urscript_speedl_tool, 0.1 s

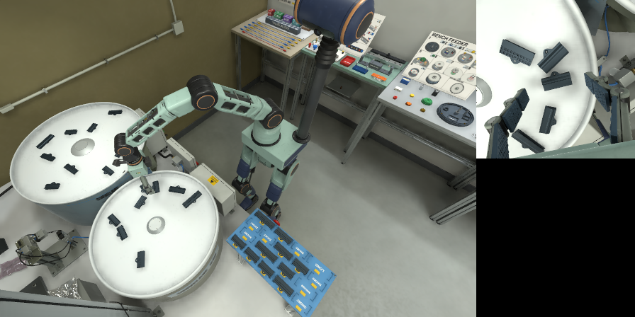R -438 946 534, 1 100 0, -31 0 95, 103. Base. Camera 1011, -2 82 57, 100 3 0

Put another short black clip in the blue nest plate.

speedl(in_tool([-0.015, 0.001, 0.065, 0.00, 0.00, 0.00]), a=5)
rq_move(117)
set_base([0.000, 0.000, 0.00])
